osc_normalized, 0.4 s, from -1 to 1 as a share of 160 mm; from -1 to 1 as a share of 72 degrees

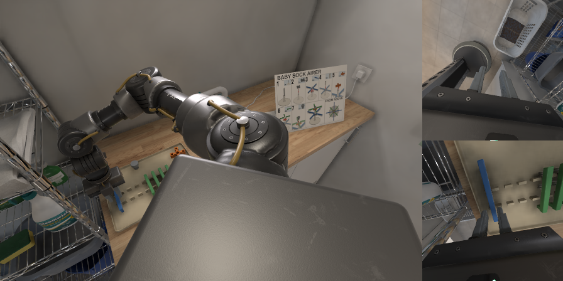R 505 -314 977, 0 1 -100, -67 -74 0, 21. L 372 189 1024, 0 0 -100, 87 -50 0, 32. Head -74 46. Camera 72 -78 1626, 19 -67 -72, -96 -28 0

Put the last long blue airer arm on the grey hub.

[0.002, 0.001, -0.051, -0.007, -0.001, 0.000, 0.62, 0.000, 0.000, 0.000, 0.000, 0.000, 0.000, 0.42, 0.000, 0.000]
